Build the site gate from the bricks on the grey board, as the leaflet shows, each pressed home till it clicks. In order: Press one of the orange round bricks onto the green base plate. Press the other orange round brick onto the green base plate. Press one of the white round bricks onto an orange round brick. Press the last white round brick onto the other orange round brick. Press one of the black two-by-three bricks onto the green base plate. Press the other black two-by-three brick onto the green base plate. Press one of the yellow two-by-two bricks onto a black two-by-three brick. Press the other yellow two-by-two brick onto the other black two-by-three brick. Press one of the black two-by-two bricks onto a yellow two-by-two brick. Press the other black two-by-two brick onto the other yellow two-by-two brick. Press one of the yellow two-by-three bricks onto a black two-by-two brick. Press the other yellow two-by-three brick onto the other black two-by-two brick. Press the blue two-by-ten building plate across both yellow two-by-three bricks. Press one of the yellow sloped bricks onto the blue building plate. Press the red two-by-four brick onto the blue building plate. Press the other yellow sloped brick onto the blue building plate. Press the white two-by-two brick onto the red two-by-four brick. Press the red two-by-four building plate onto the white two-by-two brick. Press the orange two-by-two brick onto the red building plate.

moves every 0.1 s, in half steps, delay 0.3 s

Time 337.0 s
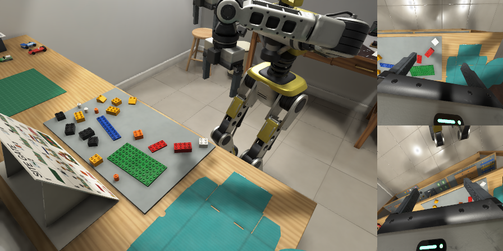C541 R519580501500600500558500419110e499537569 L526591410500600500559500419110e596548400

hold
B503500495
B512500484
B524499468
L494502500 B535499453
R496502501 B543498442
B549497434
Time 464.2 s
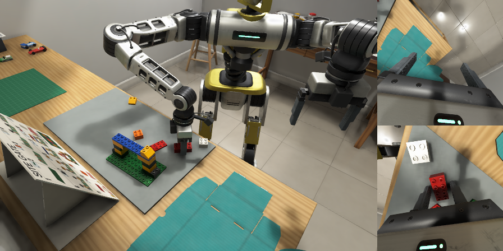C541 R500656406500600500509500400048e446573445 L583591367500600500599500487110e639548412

hold
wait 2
R495472498500502500500e498482505
R485444493500508500500e487468518
R460424482500522500500e479466532
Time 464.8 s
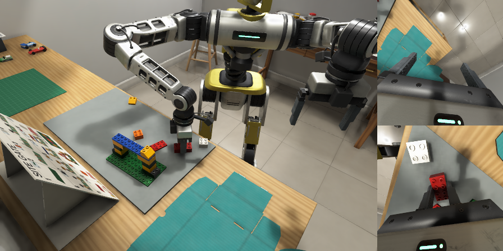C541 R500656406500600500509500400031e446573445 L583591367500600500599500487110e639548412

R435420469500534500500e472470542
R419420461501540498500e474476543
R412426461502542501500e483478534
R410428457502544501500
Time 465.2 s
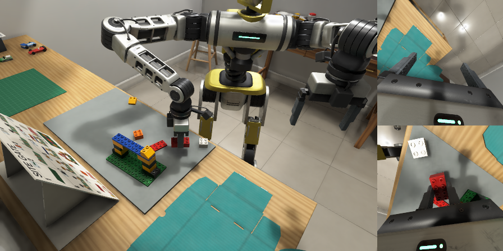C541 R492641403500600499494499400031e442566451 L583591367500600500599500487110e639548412

R410436457500544500500
R410464457499544502500
R414496462499542502500
R443526475499528502500
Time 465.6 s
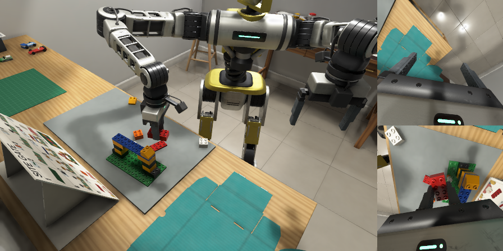C541 R472626394501600500462500407031e439562458 L583591367500600500599500487110e639548412

R477540488499512502500
R497530497
R502510501500500500500
hold
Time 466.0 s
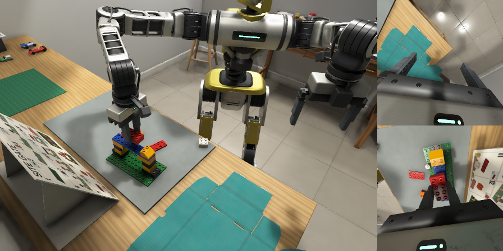C541 R459629389500600500443500418031e439564457 L583591367500600500599500487110e639548412

hold
R502506501
R502512501
R500514500
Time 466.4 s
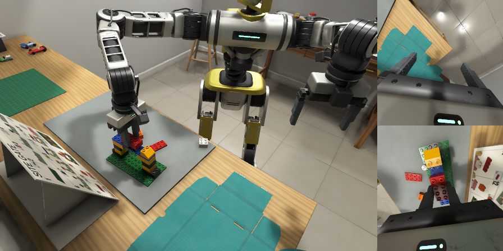C541 R460630389500600500443500418031e439565457 L583591367500600500599500487110e639548412

R500514500
R500522500
R500530500
R500538500
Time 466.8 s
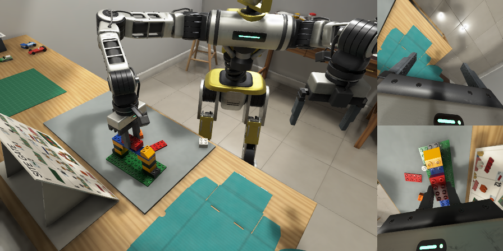C541 R460632389500600500443500418031e439566457 L583591367500600500599500487110e639548412

R500540500
hold
R499536502
R499520502
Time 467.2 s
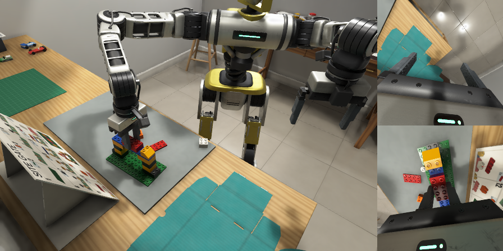C541 R460634389500600499443499418031e439566456 L583591368500600500599500487110e639548412

R499504502e501496498
R500502500e502490501
Re503492499
hold
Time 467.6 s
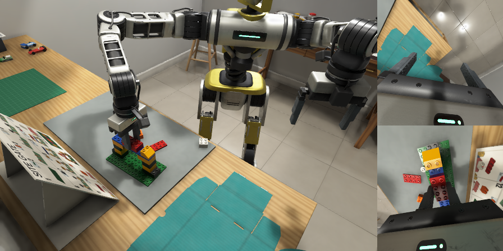C541 R460634389500600499443499418031e439566457 L583592368500600500599500487110e639548412

R500500500
R500500500502500501513
hold
hold
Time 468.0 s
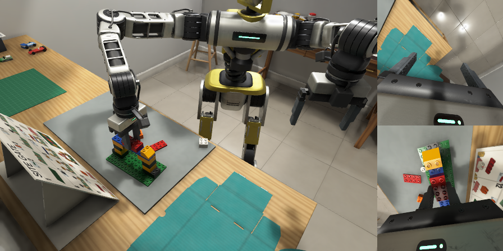C541 R460634389500600499443500418031e439565457 L583591367500600500599500487110e639549412

hold
hold
hold
R499472502500502500500
R498442510500506500500
